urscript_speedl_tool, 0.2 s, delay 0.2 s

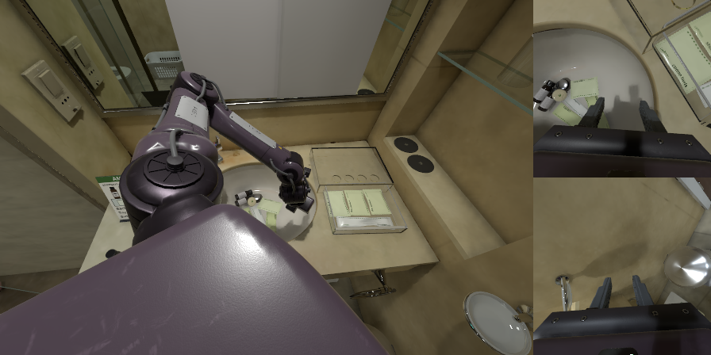R 345 608 -156, 80 58 18, -49 79 -36, 36. L 119 663 386, 21 92 34, 83 2 -56, 60. Base. Head 57 52. Camera 1495, 0 79 61, 100 0 0

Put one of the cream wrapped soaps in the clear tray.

speedl(in_tool([0.000, 0.000, 0.000, 0.00, 0.00, 0.00]), a=5) # right
rq_move(172) # right
speedl(in_tool([-0.130, -0.133, 0.075, 0.30, -0.03, -0.64]), a=5) # left
rq_move(115) # left
set_base([0.000, 0.000, 0.00])
set_head([0.00, 0.00])
